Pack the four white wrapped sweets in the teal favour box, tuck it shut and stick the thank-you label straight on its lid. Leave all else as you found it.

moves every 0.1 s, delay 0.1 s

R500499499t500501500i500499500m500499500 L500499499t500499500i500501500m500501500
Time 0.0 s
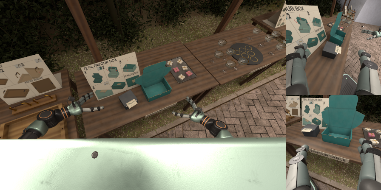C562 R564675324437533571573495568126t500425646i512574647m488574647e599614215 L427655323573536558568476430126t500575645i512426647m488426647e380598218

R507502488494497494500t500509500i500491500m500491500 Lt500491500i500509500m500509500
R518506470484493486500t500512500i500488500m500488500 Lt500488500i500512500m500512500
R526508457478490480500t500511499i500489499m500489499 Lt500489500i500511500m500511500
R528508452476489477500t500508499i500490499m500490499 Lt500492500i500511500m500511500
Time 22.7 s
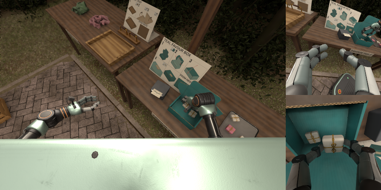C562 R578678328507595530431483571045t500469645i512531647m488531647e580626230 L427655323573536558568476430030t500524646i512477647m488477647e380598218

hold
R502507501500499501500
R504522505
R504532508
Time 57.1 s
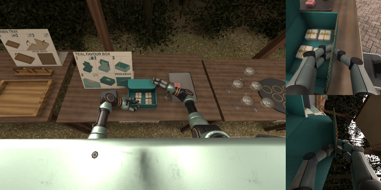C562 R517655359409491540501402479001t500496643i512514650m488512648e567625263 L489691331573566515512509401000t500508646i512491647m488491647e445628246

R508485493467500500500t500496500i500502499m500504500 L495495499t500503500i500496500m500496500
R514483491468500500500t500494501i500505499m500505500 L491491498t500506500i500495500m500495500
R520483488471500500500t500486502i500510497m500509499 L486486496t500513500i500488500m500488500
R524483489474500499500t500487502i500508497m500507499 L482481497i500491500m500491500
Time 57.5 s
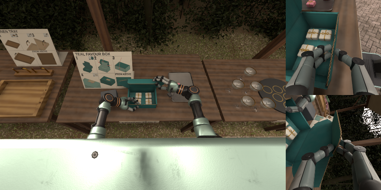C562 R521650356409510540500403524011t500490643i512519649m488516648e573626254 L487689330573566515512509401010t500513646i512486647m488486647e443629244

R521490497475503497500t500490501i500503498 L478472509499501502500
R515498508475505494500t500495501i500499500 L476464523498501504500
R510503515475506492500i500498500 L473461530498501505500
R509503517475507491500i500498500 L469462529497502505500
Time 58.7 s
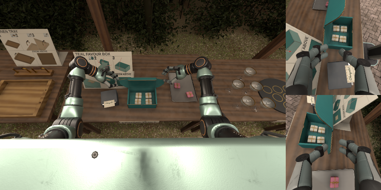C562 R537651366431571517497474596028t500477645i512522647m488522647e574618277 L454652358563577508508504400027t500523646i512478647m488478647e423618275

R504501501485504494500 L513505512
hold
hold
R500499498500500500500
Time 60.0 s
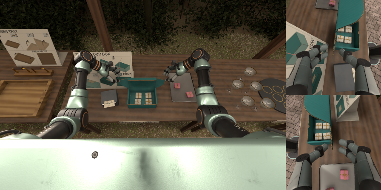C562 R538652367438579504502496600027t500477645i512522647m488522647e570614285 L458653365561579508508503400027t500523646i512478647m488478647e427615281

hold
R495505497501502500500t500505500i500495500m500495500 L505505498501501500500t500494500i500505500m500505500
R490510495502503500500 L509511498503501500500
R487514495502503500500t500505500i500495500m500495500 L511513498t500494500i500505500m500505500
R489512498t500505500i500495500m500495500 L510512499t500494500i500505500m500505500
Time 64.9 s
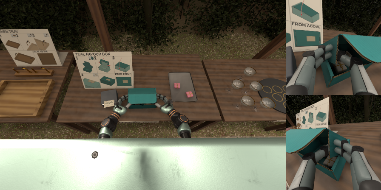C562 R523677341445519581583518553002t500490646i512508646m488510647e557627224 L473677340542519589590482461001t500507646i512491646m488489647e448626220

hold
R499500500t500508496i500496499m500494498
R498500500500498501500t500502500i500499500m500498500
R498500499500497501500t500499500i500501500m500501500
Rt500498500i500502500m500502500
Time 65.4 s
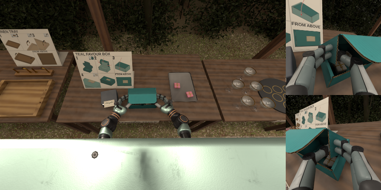C562 R523677341444519581583518553004t500489646i512509647m488511647e557627225 L474677340542519589590482461001t500507646i512491646m488489647e448626220

Rt500497499i500503499m500503499
Rt500494500i500505500m500505500
Rt500487500i500515500m500514500
Rt500480499i500522499m500522499
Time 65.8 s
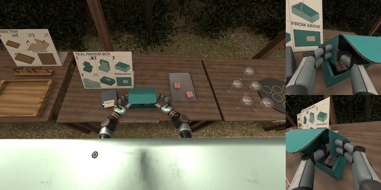C562 R523677341443519580582518554011t500486646i512513646m488514647e557628225 L474677340542519589590482461001t500507646i512491646m488489647e448626220

Rt500480499i500523499m500523499
Ri500514500m500513500 L500501499
Rm500505500
hold
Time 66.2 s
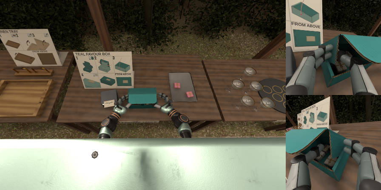C562 R523677341442519580582518555057t500463645i512537646m488537646e557628225 L474677340542519589590482461000t500507646i512491646m488489647e448626220

hold
R500499498
R501498495
R502497489
R502496484
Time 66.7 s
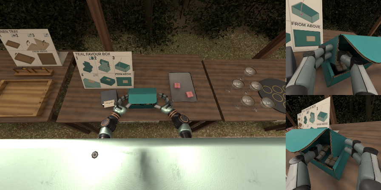C562 R523677340442519580582518555058t500462645i512537646m488537646e558627224 L474677340542519589590482461000t500507646i512491646m488489647e448626220

R503495476
R506493472
R513492471
R515488476501496498500
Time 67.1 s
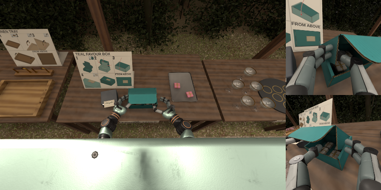C562 R526674329443519580582518555058t500462645i512537646m488537646e560624213 L474677340542519589590482461000t500507646i512491646m488489647e448626220

R509480490502484491500
R500472504502472484500
R495469515502466480500
R491469519501466479500
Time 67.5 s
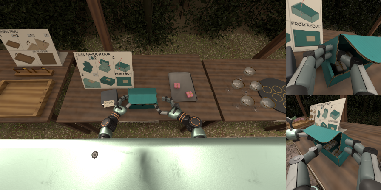C562 R527664328424530558561502579058t500462645i512537646m488537646e573625218 L473677340542519589590482461000t500507646i512491646m488489647e448626220

R484472522500467478500
R475476523500466478500
R465488520500468479500
R462499515499472482500 Li500505498m500512495
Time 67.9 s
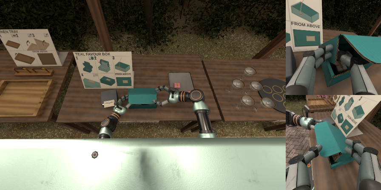C562 R517656336418554521518489598058t500462645i512537646m488537646e566629244 L473677340542519589590482461000t500507646i512491646m488489647e448626219

R470508509499480488500
R484513505499489493500
R495510501500496497500
R499503499
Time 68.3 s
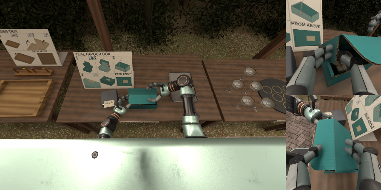C562 R509660338423564505497490599058t500462645i512537646m488537646e556627256 L474677340542519589590482461000t500507646i512491646m488489647e448626219

hold
hold
R501499499500501500500 Lt500493497i500503499m500508497
R502499498500502500500 L501499499t500498500i500501500m500502500
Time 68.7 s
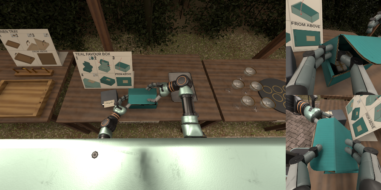C562 R509661338423564505498489599058t500462645i512537646m488537646e555627256 L474677340542519589590482461000t500507646i512491646m488489647e448626219

L501499497t500501500i500499500m500499500
R501499498500501500500 L500499495t500502500i500497500m500498500
L499498491t500503499i500496499m500497499
L498496485t500507500i500495500m500495500
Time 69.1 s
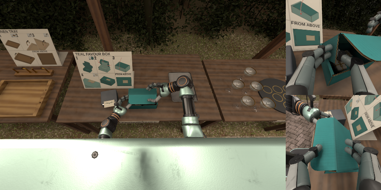C562 R509660338423564506499490599058t500462645i512537646m488537646e555627255 L474677339543519588590482461005t500510646i512489646m488487647e448626218

L498494477t500516499i500488500m500488500
L496494471t500513500i500490501m500491500
L490492471t500508499i500493500m500495499
L483492476500501500500t500502500m500499500
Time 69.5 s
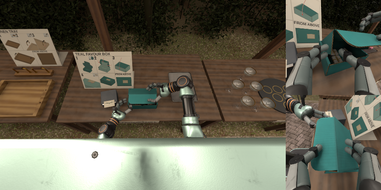C562 R509660338423564506499490599058t500462645i512537646m488537646e555628255 L471675328543519588590482461029t500524646i512478647m488477647e447623208

L481494498496505500500
R499500500 L481497521491508500500
L483497536487510500500
L487496539486510501500
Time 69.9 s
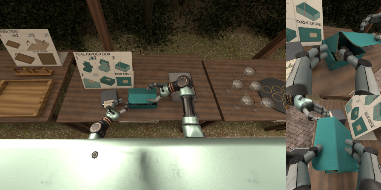C562 R509661338423564506499489599058t500462645i512537646m488537646e555628255 L464674333551528581586477454030t500524646i512477646m488477647e435625213

L493493540484511501500
L502491543480513502500
L509489547475514503500
L525492545472515505500
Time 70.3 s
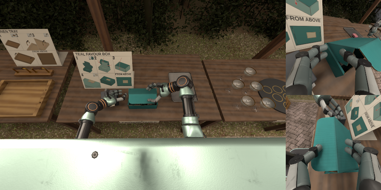C562 R509661338423564506499489599058t500462645i512537646m488537646e555627255 L465671351563549560577465447030t500524646i512477646m488477647e429628238

L542497538470515506500
L552500529471516505500
L552502519474515505500
R501501498 L542505507479512504500
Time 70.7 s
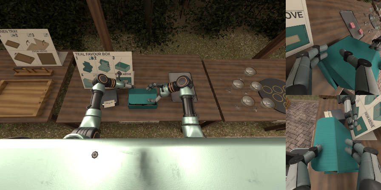C562 R509661338423564506500490599059t500462645i512537646m488537646e555627254 L480672362568569525569450448030t500524646i512477646m488477647e439625263

R500503498 L528509496486508503500
R499508499 L513511491493504502500
R499512501 L505507493
R499514503 L500503496
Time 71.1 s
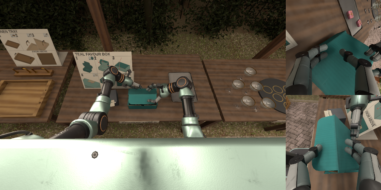C562 R509664338423564506499490599058t500462645i512537646m488537646e555627254 L491675361567574506566444450030t500524646i512477646m488477647e448617279

R500514506t500500501 L500502497499500500500
R500513508
R500512511
R500510512t500503500
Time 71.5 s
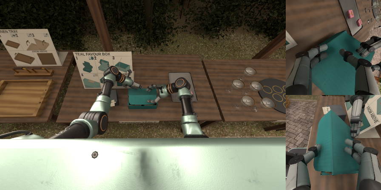C562 R509670341423564506499490599061t500459646i512537646m488537646e556627258 L491676361567574505566444450030t500524646i512477646m488477647e448617280

R500508513 L500502497
R500505511t500505499
R500502506t500506499
hold
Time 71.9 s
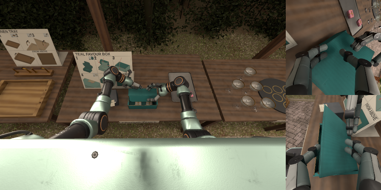C562 R509672345423564506499490600061t500459646i512537646m488537646e556626263 L491676361567574506566444450030t500524646i512477646m488477646e448617279

Rt500506499
Rt500507499 L500501497
Lt500501500i500499500m500499500
R500502499502500500500 L500502496t500507500i500493500m500492500
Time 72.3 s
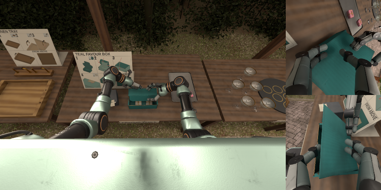C562 R509672345423564506499490600059t500461645i512537646m488537646e556626263 L491676361567574506566444450030t500525646i512477646m488477647e448617279

R500508495504499500500t500506500 L501504493500499500500m500491500
R500512492507499500500 L500505492m500490500
R500513490512500500500m500499500 L499506492m500490501
R500512490514501500500 L498507493m500490501
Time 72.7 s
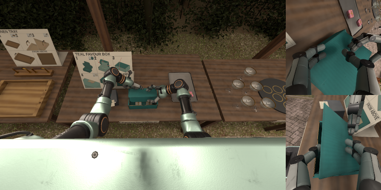C562 R510676343423563511498480598059t500462646i512537646m488539646e556627257 L491676360567574507567445450042t500531646i512471646m488473645e448618278

R500512491514500500500 L498507493m500490502
R500509491508500500500m500495500 L498505494m500490502
R500505491501500500500m500494500 L498501496m500489503
R500502490494500500500m500492500 L494493497
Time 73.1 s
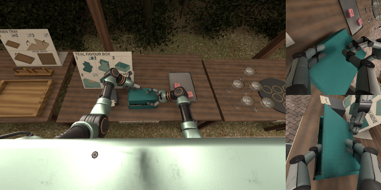C562 R510680340423561519499468595061t500463646i512537646m488544647e556628251 L492677359567574506567444450043t500531646i512470646m488472646e448619277

R500501490488500500500i500498500m500495500 L487483498m500489502
R499503490484500500500t500506499i500495499m500490499 L479477498500500501500m500494501
R499505493481500499500t500509498i500492499m500485499 L473477497501501502500m500504499
R500506496480500499500t500506499i500496500m500488500 L469484493503503506500m500507499
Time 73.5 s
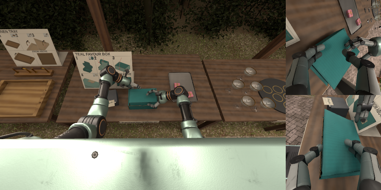C562 R510681337423563508499486599058t500465645i512533646m488549647e556628254 L484669358565575506568446450047t500531646i512470646m488463648e445620275

R500506498482500500500t500506499i500498500m500487499 L467491488506506512500m500507499
R500506498486500500500t500504499m500487499 L468498485508508516500
R500503498491500500500t500493501i500506501m500494500 L471504482509508518500
R500502497494500499500m500496501 L473507480509508518500
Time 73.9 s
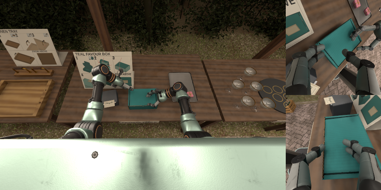C562 R510682337423564497499503600049t500470644i512531646m488540646e557626260 L472668353552585508571462441044t500531646i512470646m488469647e442622270

Rm500496501 L475509480510509518500
R500502497m500495501 L475510480510509519500
R500499497m500494501 L476511481511508518500
R507486496500501499500m500493501 L476512479512509518500
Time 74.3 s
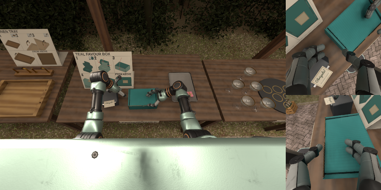C562 R510682337424564495499506600058t500462645i512537647m488539647e556626262 L459673345527595518568494427044t500531646i512470646m488470647e444627255

R517467495503502497500m500494500 L477511479512509517500
R531459495507504495500m500499500 L476510477513508517500
R543464493509506493500m500502500 L475510477514508517500
R550472491511508492500 L477510477515509516500
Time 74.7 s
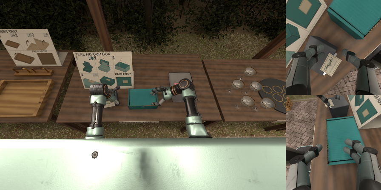C562 R519670336427569503503499600056t500462645i512537647m488534647e561627256 L450677337509595531559520422044t500531646i512470646m488470647e447629242

R553477491512508492500 L479510478515509516500
R554479491512508491500 L481509478515508516500
R553480491512508491500 L483508478516508515500
R552480491513508491500 L485506477516508514500
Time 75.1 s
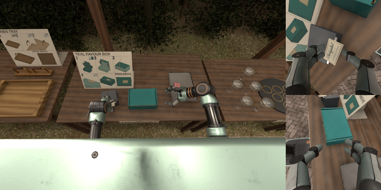C562 R544660333440576526515479597057t500462645i512537647m488536647e586624239 L440681328492584553538552423044t500531646i512470646m488470647e447626218

R552480491513508491500 L487506476516508514500
R550481493512507491500 L490504478515507513500
R545483495511506491500 L493504481513506511500
R538485496509506492500 L495502486511505509500
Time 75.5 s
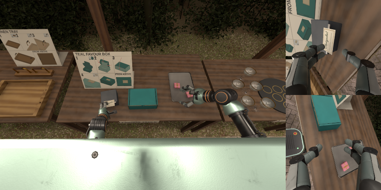C562 R565652331453576544520461590057t500462645i512537647m488536647e615605230 L436683320485570570519572433044t500531646i512470646m488470647e447620203

R523490498506504495500 L497502491507504506500
hold
R500499501501500500500
R499499500
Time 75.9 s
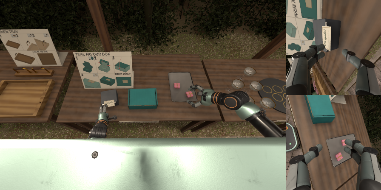C562 R571650331458576550522455587057t500462645i512537647m488536647e624594229 L435684318484564575513577437044t500531646i512470646m488470647e447618200

hold
hold
L498501504t500496500i500503500m500503500
L495503510t500488500i500511500m500512500
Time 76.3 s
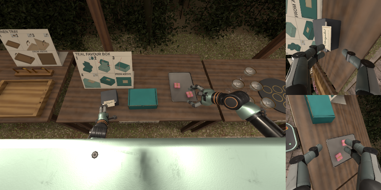C562 R571650331457576550522455587057t500462645i512537647m488536647e624593229 L435684318484564575513577437043t500531646i512471646m488470647e447619200

L494504513t500488500i500512500m500512500
L495504512t500488500i500512500m500512500
L496503511500499499500t500497499i500502499m500502499
L497502510t500493498i500504499m500505499
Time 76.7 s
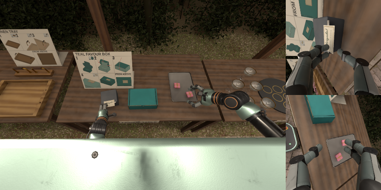C562 R571650331458576550522455587057t500462645i512537647m488536647e624593228 L433685323484564575514576437017t500517646i512483646m488483647e444621205

L497501510t500499500i500501500m500501500
L497501509t500496499i500503499m500504499
Lt500494498i500505499m500505499
Lt500501500i500499500m500499500
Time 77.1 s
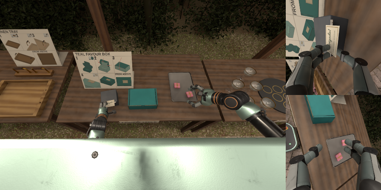C562 R571650331457576550522455587057t500462645i512537647m488536647e624593228 L432686327483565575514576437012t500514644i512485646m488485646e443623208

Lt500499500i500501500m500501500
Lt500503502i500500501m500499501
L500499500t500499500m500501500
Lt500496498i500503499m500504499
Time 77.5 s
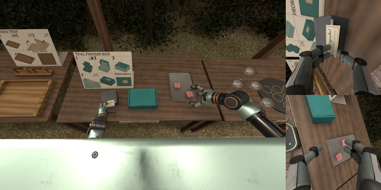C562 R571650331457576550522455587057t500462645i512537647m488536647e624593229 L432686327483565575514576437011t500514645i512486646m488486646e443623208

Lt500497501i500503501m500503501
L499499499i500503501m500503501
L499498499t500499502i500503501m500503501
L499497499t500496500i500505500m500505500
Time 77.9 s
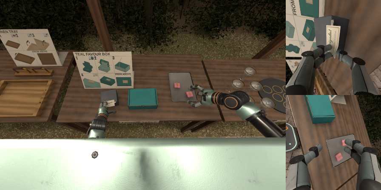C562 R571650331457576550522455587057t500462645i512537647m488536647e624593228 L432686327483565575514576437004t500511646i512489647m488489647e443623208

L499496499t500494500i500505500m500505500
L499495499i500505500m500505500
L499495500t500497498i500502499m500502499
L499495500t500493496i500504498m500505497
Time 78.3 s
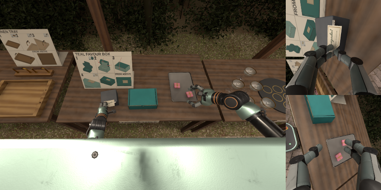C562 R571650331457576550522455587057t500462645i512537647m488536647e624593228 L432684327483565574514576437000t500510647i512493647m488493648e443623208

L499495500t500488494i500505497m500507496
R499499499 L499496499t500488494i500505497m500506497
Lt500487494m500507497
hold
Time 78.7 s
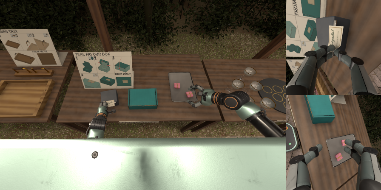C562 R571650331457576550522455587057t500462645i512537647m488536647e624593228 L432684327483565574514576437000t500509646i512496645m488493646e443623208

Li500503499
L499498499
hold
hold
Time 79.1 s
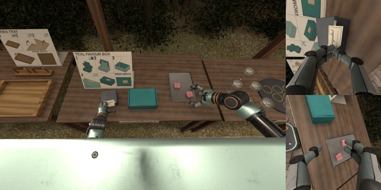C562 R571650331457576550522455587057t500462645i512537647m488536647e624593228 L432683328483564575514577437000t500507645i512495646m488494646e443623208

L499500498i500506498
L499499498
L499498499
L499498499
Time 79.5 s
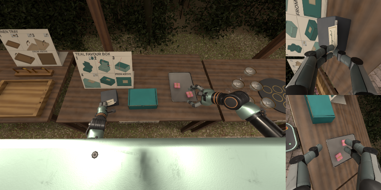C562 R571650331457576550522455587057t500462645i512537647m488536647e624593228 L432683327483564575514576437000t500507645i512495646m488494646e443623208

L500497499
hold
hold
L499500499
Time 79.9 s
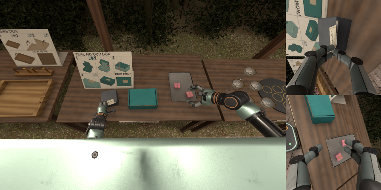C562 R571650331457576550522455587057t500462645i512537647m488536647e624593228 L432682327483564575514576437000t500507645i512495646m488494646e443622207

hold
L499496501499500500500
L498479511494498499500
L497461522489495497500
